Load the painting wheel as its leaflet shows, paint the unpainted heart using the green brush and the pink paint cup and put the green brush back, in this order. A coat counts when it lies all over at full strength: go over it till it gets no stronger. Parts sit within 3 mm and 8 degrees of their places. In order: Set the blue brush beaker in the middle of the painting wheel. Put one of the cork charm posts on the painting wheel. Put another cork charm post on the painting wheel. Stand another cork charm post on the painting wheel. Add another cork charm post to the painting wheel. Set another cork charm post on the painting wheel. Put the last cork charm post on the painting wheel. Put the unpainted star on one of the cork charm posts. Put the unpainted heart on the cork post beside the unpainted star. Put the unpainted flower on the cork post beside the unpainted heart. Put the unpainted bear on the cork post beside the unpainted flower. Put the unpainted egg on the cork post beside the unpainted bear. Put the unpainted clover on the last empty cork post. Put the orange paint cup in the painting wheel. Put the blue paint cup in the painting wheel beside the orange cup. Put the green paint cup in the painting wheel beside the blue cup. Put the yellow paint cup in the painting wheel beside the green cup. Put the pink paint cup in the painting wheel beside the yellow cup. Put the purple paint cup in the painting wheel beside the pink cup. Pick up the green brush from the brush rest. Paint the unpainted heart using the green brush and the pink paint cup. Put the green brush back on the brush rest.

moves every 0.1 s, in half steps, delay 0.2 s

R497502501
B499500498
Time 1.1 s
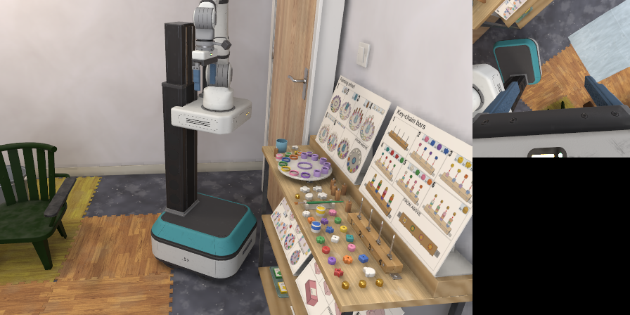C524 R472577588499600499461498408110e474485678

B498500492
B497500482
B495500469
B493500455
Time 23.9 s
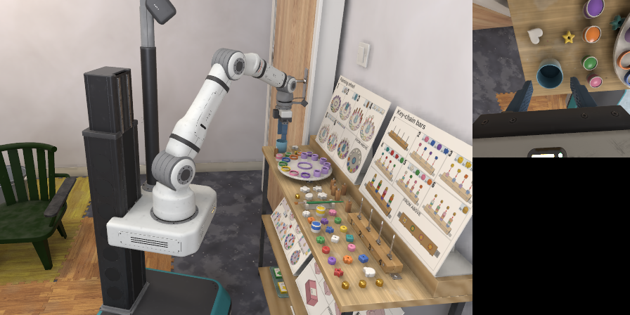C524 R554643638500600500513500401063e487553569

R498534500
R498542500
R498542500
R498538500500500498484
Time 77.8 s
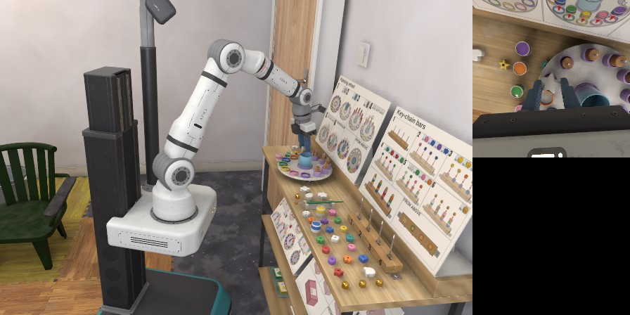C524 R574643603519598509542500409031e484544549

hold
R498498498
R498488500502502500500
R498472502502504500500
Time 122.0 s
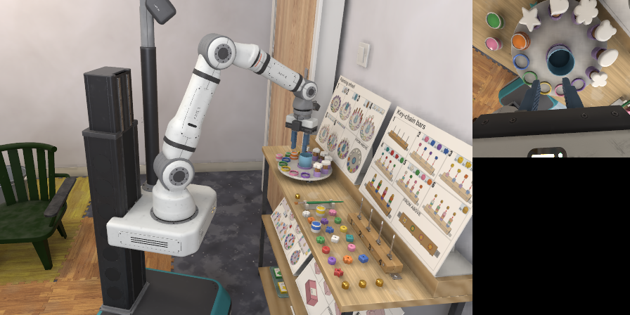C524 R564634577501600500578500437036e478539539

R499500387500504500500
R499500385
R499500385498504500500
R497500385498504500500
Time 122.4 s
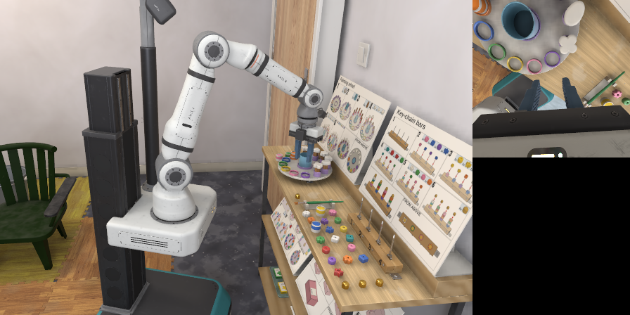C524 R564634554500600501576500435036e473537531

R499500387
R499502385500504500500
R499502385
R499502385498504500500
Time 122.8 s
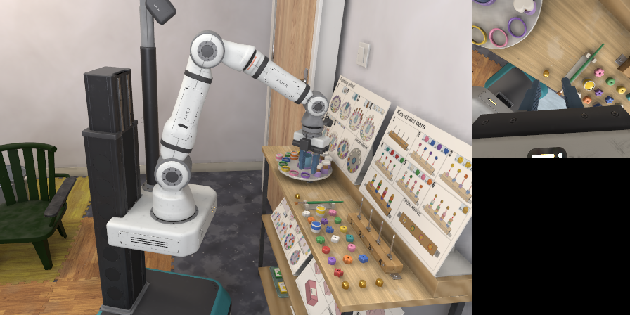C524 R564634531500600500574500433036e471536526

R499502387498504500500
R498512389500504500500
R498526391
R500550402500502500500
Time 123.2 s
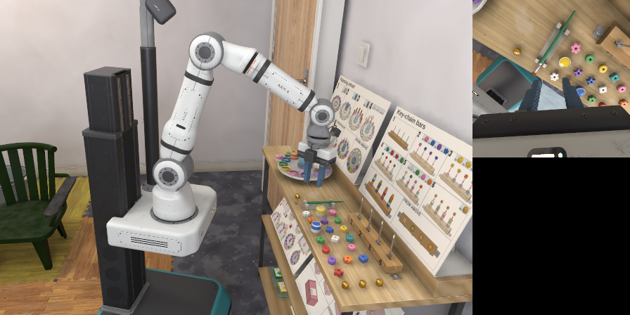C524 R564634508500600500572500431036e472536520

R499566414498504500500
R499564434
R497546453
R497524475500500498500
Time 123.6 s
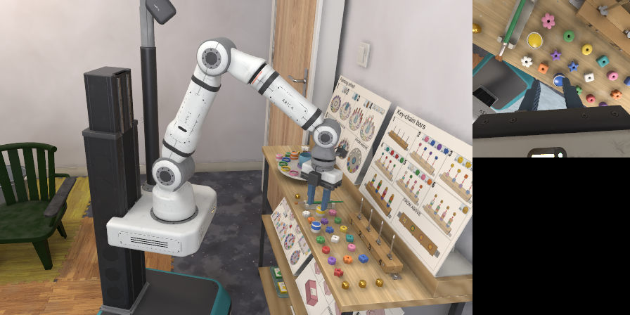C524 R564645489500600500571500429036e479539513

R498510489
hold
hold
hold
R495514495
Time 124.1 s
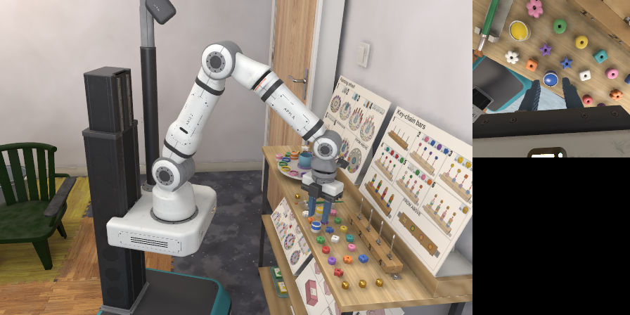C524 R565649485501600500571499429036e483541510

R491530492
R493544493
R495546495500500500488
R497534495
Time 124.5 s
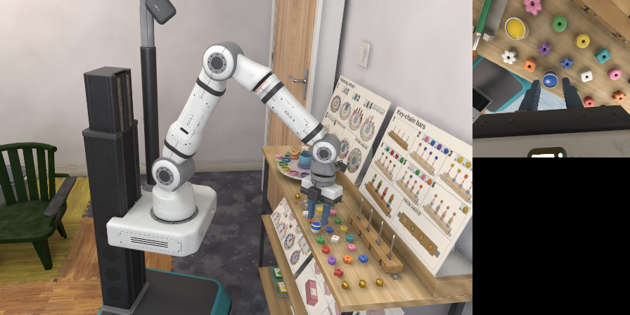C524 R564653484501600500571499429036e484541509

R496518497
hold
hold
hold
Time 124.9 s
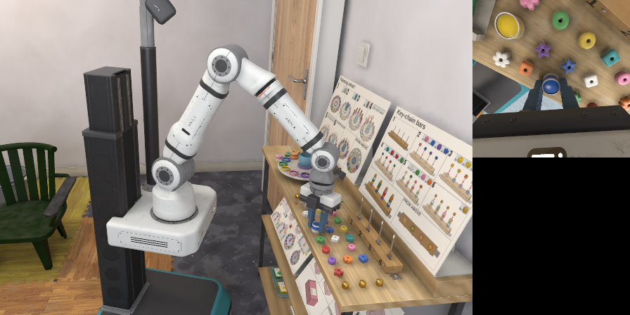C524 R564658484501600499571499429027e487543508

hold
R496492497
R496476499
R496446509
R495424524
R493422552
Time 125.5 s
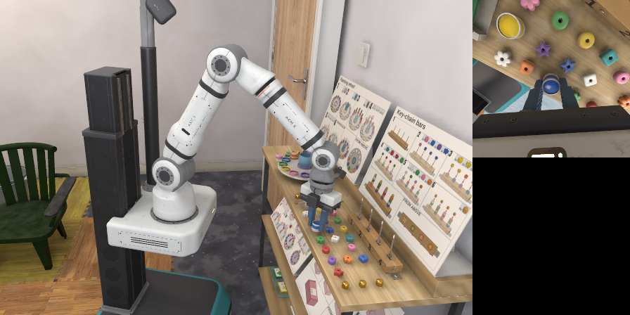C524 R564656484501600500571499429027e486542509

R490438580
R487466602
R488486610
R487498614
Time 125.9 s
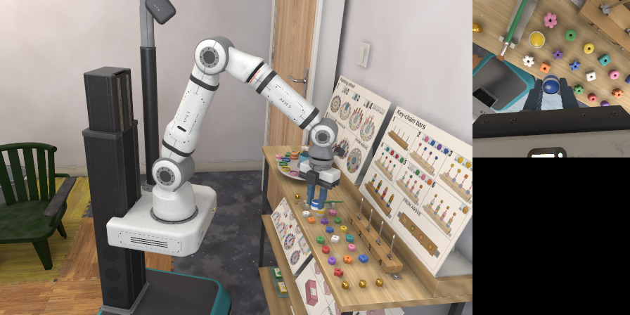C524 R563641494501600499571499429027e477538515

R487500614
R487500614
R489502614
R488502616
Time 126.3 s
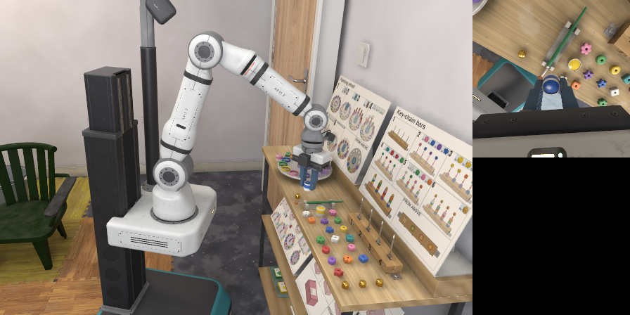C524 R561639518501600499571499429027e471536522

R488502616
R488500616
R488500616
R488500616
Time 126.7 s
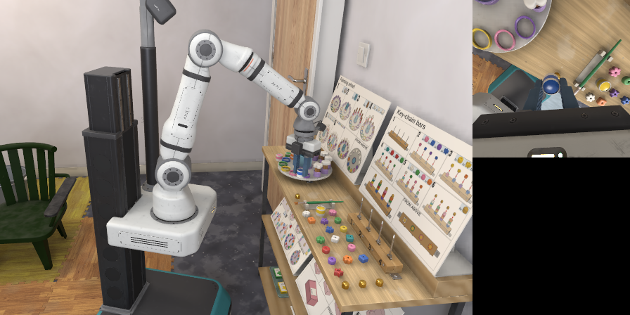C524 R559640542501600499571498429027e469535527

R490502616502500500500
R488502616
R488502616
R489500612500500500500
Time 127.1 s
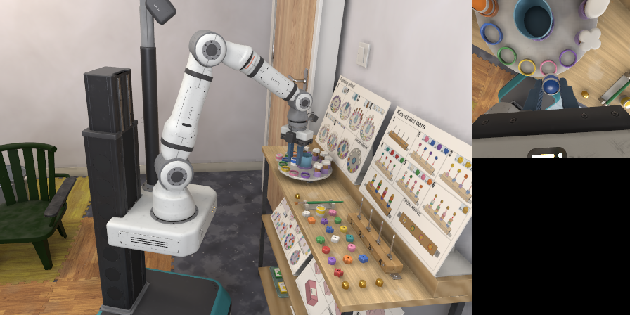C524 R557639566501600499571499429027e471536534

R491500604
R493502574
R494500542502500500500
R495500515
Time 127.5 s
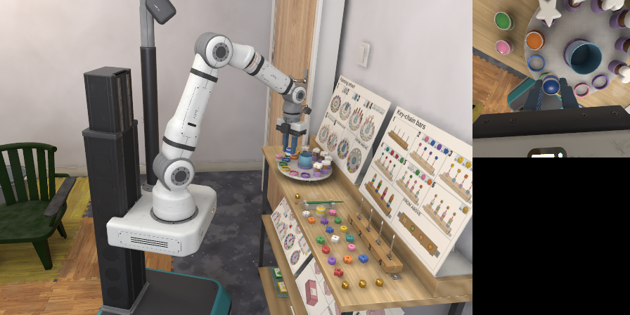C524 R555639589501600499571498429027e475539542

hold
hold
hold
R498512500
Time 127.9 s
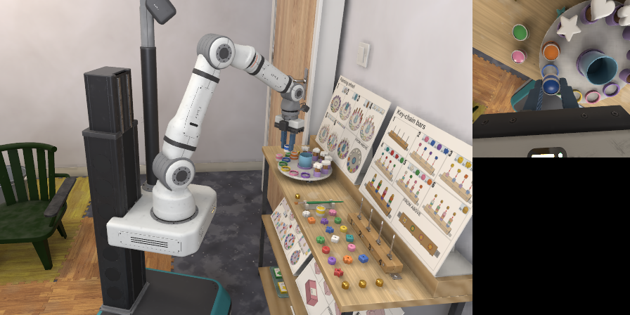C524 R555640595501600499571499429027e476540545

R496524501
R496536501
R496538499
R496532497
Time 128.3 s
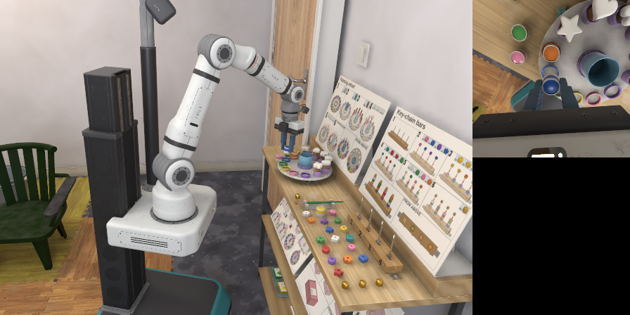C524 R555642595501600500571499429027e477540545

R496522497
R496514497
R498512500
hold
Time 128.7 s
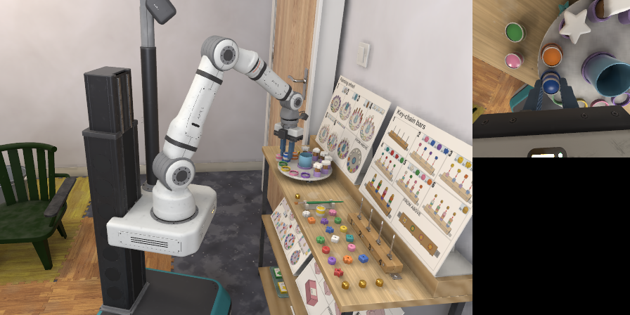C524 R554649595501600500571499429027e480541547

hold
hold
R496500499500500500509
hold
hold
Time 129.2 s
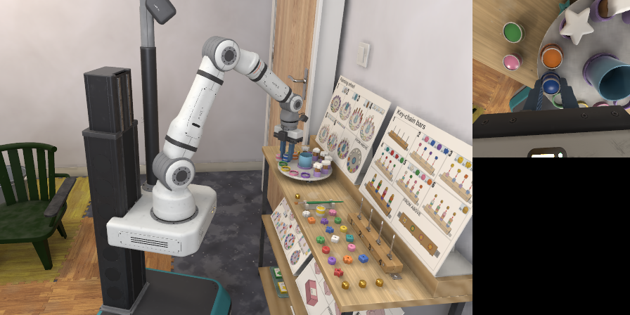C524 R555650595501600500571499429027e480542547

hold
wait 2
R498492498
R498478498
R498468502
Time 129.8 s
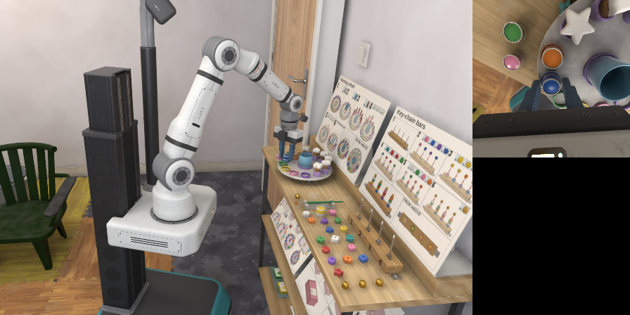C524 R554650595500600500571499429036e480542547

R498464508
R505470527500500500504
R513484556
R517502579
